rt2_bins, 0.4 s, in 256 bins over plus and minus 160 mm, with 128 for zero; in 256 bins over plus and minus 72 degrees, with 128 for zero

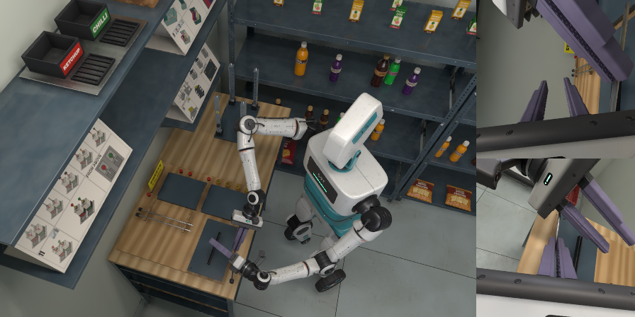R 551 19 111, 55 35 -76, 78 -55 31, 5. L 635 -21 168, 41 -91 -5, -25 -6 -97, 34. Base. Camera 795 567 1727, -24 -50 -83, -90 44 -1

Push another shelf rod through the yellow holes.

0 128 128 128 128 128 129 255 128 128 128 128 128 128 188 128 128 125
